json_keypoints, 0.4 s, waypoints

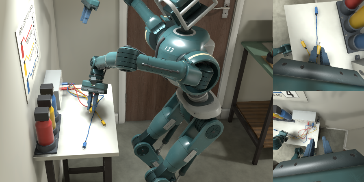R 431 -341 360, 38 7 -92, 17 -98 0, 27. L 465 21 71, 26 41 -87, 85 -53 0, 12. Base. Camera 645 1280 966, -25 -81 -53, -96 28 3
{"right": {"points": [385.5, -348.8, 470.9, 427.1, -317.8, 360.2, 435.2, -363.8, 360.3]}, "left": {"points": [434.3, -28.5, 175.5, 478.6, 12.7, 70.6, 451.7, 29.7, 70.7]}, "base": [0.0, 0.0, 0.000]}

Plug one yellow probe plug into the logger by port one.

{"right": {"points": [385.5, -348.7, 470.9, 427.1, -317.8, 360.2, 435.3, -363.8, 360.2]}, "left": {"points": [430.5, -67.4, 176.0, 485.9, -45.1, 71.4, 475.2, -28.2, 71.3]}, "base": [0.1, -0.1, 0.000]}
